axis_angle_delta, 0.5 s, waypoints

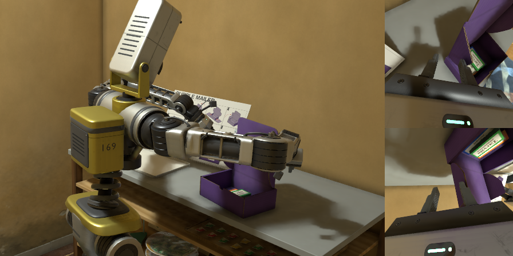R 508 -213 176, 48 55 -68, -75 66 1, 47. L 490 103 173, 53 -51 -68, -68 -73 2, 47. Base. Camera -667 -1366 768, 55 79 -28, 83 -56 5

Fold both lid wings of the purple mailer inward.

right position: 1.9 1.2 0.0; rotation: 0.05 0.00 1.00 21.5; gripper: 7.0
left position: 2.0 -0.8 0.0; rotation: -0.02 -0.01 -1.00 21.5; gripper: 7.0
base: 0.0 0.0 0.0
